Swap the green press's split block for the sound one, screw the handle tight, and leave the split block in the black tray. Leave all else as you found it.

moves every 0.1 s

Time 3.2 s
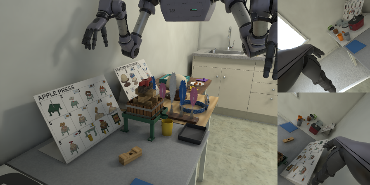C519 R446532509500600500452500412096t515488623i526605624m505606625r484606622l460602603e482545576 L590538392500600500548500588096t515512623i526395624m505394625r484394622l460398603e625530480

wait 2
Lr501511501l500502501
Lr504542494l505524507
Lr505563467l511553495
Lr503551447l512560467
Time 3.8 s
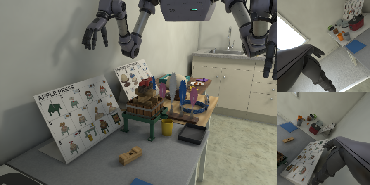C519 R446532509500600500452500412096t515488623i526605624m505606625r484606622l460602603e482545576 L590538392500600500548500588096t515512623i526395624m505394625r488438614l466425610e625530480

Lr501522457l507538454
Lr500504479l502510466
Lr500501493l499499485
Lr500500495l500499493
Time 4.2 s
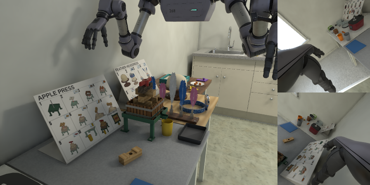C519 R446532509500600500452500412096t515488623i526605624m505606625r484606622l460602603e482545576 L590538392500600500548500588096t515512623i526395624m505394625r489461570l473462564e625530480

B500501498
B498503494
B497506488
B495509481
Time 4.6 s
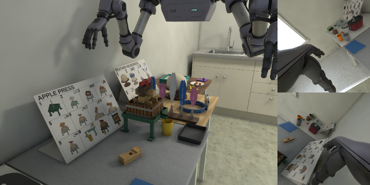C519 R446532511500600500451500413096t515488623i526605624m505606625r484606622l460602603e483545577 L588539392500600500549500587096t515512623i526395624m505394625r489460566l473462559e625530479

B493512475
B492515470
B491518463
B490520458
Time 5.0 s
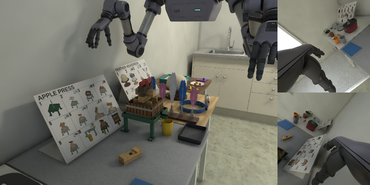C519 R448532522500600500443500418096t515488623i526605624m505606625r484606622l460602603e491545585 L579539390500600500557500582096t515512623i526395624m505394625r489460566l473462559e623530473

B488523453
B487525448
B486528442
B486530439
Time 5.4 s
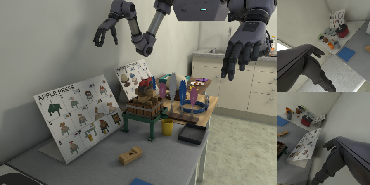C519 R454532541500600500430500428096t515488623i526605624m505606625r484606622l460602603e507545596 L562539390500600500570500572096t515512623i526395624m505394625r489460566l473462559e619530465

B485532435
B484533432
B483535427
B482537425
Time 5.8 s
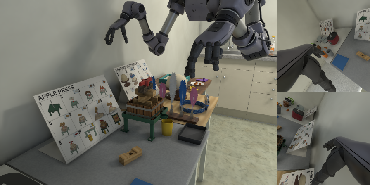C519 R466532565500600500417500444096t515488623i526605624m505606625r484606622l460602603e529545607 L540539394500600500583500556096t515512623i526395624m505394625r489460566l473462559e611530455

B482539422
B482539421
B481539420
B481541417
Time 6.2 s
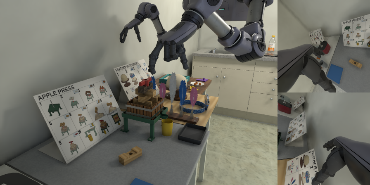C519 R486532587500600499406500466096t515488623i526605624m505606625r484606622l460602603e558545614 L516538404500600500594500534096t515512623i526395624m505394625r489460566l473462559e600530446

B481541417
B481540418
B481540418
B481542416
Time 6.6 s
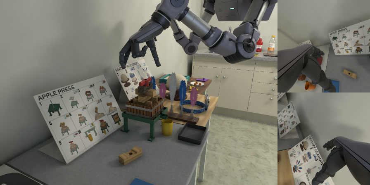C519 R513532606500600499400500492096t515488623i526605624m505606625r484606622l460602603e589545613 L495539421500600500600500508096t515512623i526395624m505394625r489460566l473462559e587530440

B481540419
B482539420
B482538422
B483537425
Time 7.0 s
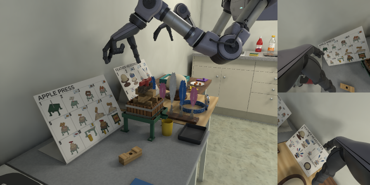C519 R542532616500600499401500516096t515488623i526605624m505606625r484606622l460602603e617545604 L479539441500600500599500484096t515512623i526395624m505394625r489460566l473462559e573530437

B483536428
B484533432
B484531435
B485530438
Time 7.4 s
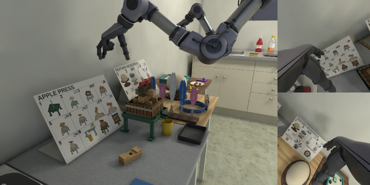C519 R568532619500600500407500537096t515488623i526605624m505606625r484606622l460602603e639545591 L469539462500600500593500463096t515512623i526395624m505394625r489460566l473462559e560530438

B486528444
B488526448
B489523452
B490519458
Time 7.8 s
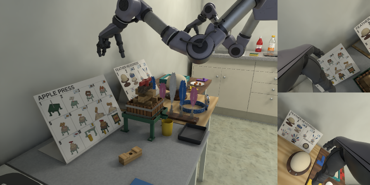C519 R588532617500600500414500552096t515488623i526605624m505606625r484606622l460602603e654545578 L465538478500600500585500448096t515512623i526395624m505394625r489460566l473462559e551530440

B491517465
B492514470
B493512475
B495509482
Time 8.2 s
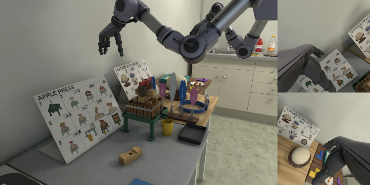C519 R600532615500600500420500560096t515488623i526605624m505606625r484606622l460602603e661545570 L464539489500600500580500440096t515512623i526395624m505394625r489460566l473462559e546530442

B497506488
B499503494
hold
hold
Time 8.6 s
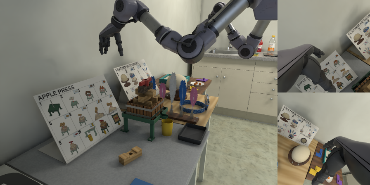C519 R603532614500600500421500562096t515488623i526605624m505606625r484606622l460602603e663545567 L464538491500600500579500438096t515512623i526395624m505394625r489460566l473462559e544530442

hold
hold
L503503500t500497501i500503501m500504500
L508507500500501500500t500493501i499507501m500507500
L513511500500502500500t500490501i499510501m500510500
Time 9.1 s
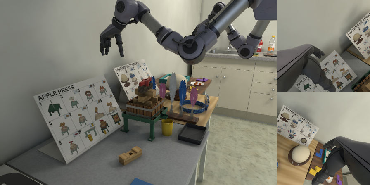C519 R603532614500600500421500562096t515488623i526605624m505606625r484606622l460602603e663545567 L465540491500600500578500438096t515509624i526398626m505397625r489460566l473462559e546531441

L516513500500503500500t500489500i499510500m500511500
L520518500500504500500t500490500i499510500m500511500
L522521501500505500500t500490500i499510500m500511500
L524522501500506499500t500489500i499510500m500511500
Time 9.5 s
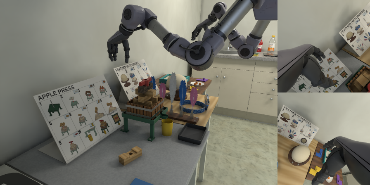C519 R603532614500600500421500562096t515488623i526605624m505606625r484606622l460602603e663545567 L474548491499600500574500433069t515496624i524412626m505411625r489460566l473462559e553536436

L524521500500506499500t500488500i499510500m500511500
L524522500500506500500t500488500i499510500m500511500
L523521500500505500500t500490500i499511500m500511500
L520519500500504500500t500490500i499511500m500511500
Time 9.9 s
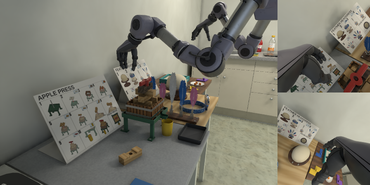C519 R603532614500600500421500562096t515488623i526605624m505606625r484606622l460602603e663545567 L484557491500600499568500427042t515482624i523425626m505425625r489460566l473462559e561541431

L516515500501503500500t500491500i499506500m500510500
L512511500t500491500i499506500m500505500
L508507500500501500500t500497500i500505500m500504500
L504504500i500502500m500501500
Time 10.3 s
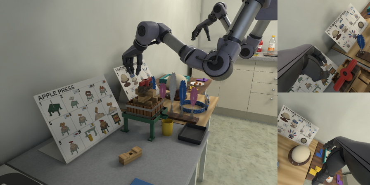C519 R603532614500600500421500562096t515488623i526605624m505606625r484606622l460602603e663545567 L490562491499600500566500425023t515472624i522434626m505434625r489460566l473462559e567543429

Lt500495499i500504499m500504499r500500499
Lt500499500i500501500m500501500r500499500
Lt500498499i500502499m500502499r500499500
L499501501t500501500i500501500m500501500r500500501
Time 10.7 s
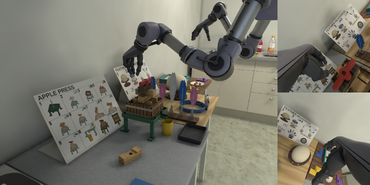C519 R603532614500600500421500562096t515488623i526605624m505606625r484606622l460602603e663545567 L490562491500600500566500425019t515470624i522436625m505437625r489459566l473462559e567543429

L497505505t500497500i500505500m500504500
L496509507500500499500
L500512502t500497500i500505500m500504500
L504514495t500497500i500504500m500504500
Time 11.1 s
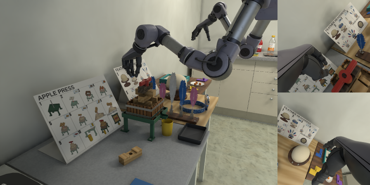C519 R603532614500600500421500562096t515488623i526605624m505606625r484606622l460602603e663545567 L489566493501600500566500425012t515468624i521441625m505441625r489460567l473462559e568544432

L504518495t500497500
L501518496t500497500
L503512489m500499500
L507504480t500496499i500503499m500503499r500500499
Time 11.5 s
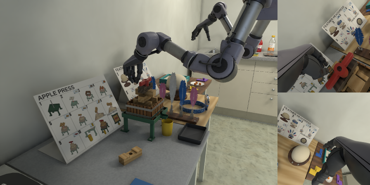C519 R603532614500600500421500562096t515488623i526605624m505606625r484606622l460602603e663545567 L491573490501600500566500425006t515465624i521444625m505444625r489460567l473462559e571545428

L511500477t500500501i500500499m500500501
L514499479t499500500i500500499m500500501
L520501482t500499500i500502499m500502499r500500499l500500499
L528502483t499509503i500500501m500500499r500500501l500500501
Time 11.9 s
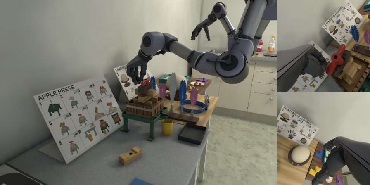C519 R603532614500600500421500562096t515488623i526605624m505606625r484606622l460602603e663545568 L496572482500600500566500425000t516454621i521443625m505444625r489460566l473462559e574541413

L538503492t499512504m500499500r500500501
L543501505t499511504l500500501
L539500527t500507502
L529500546t501500500i500501499
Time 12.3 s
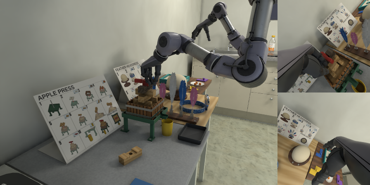C519 R603532614500600500421500562096t515488623i526605624m505606625r484606622l460602603e663545567 L513573484500600500566500425008t514467626i521444626m505444625r489460566l473462560e589546416

L504500557t501496499
L476499554t500496499
L452498533
L442498508m500498501
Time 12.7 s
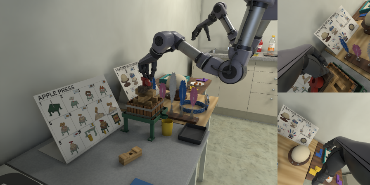C519 R603532614500600500421500562096t515488623i526605624m505606625r484606622l460602603e663546567 L505573504501600500566500425004t515463625i521444625m505444625r489460566l473462560e585551447

L450499475
L465499453
L492500441
L521499444m500501500
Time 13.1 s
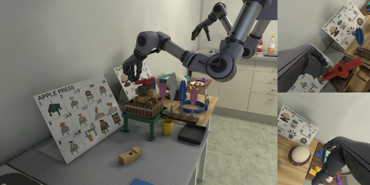C519 R603532614500600500421500562096t515488623i526605624m505606625r484606622l460602603e663545567 L491572488500600500566499425003t515462624i521444625m505443626r489460566l473462560e571544425

L547500465
L558500491
L553501522t500502500
L538501544t500501500
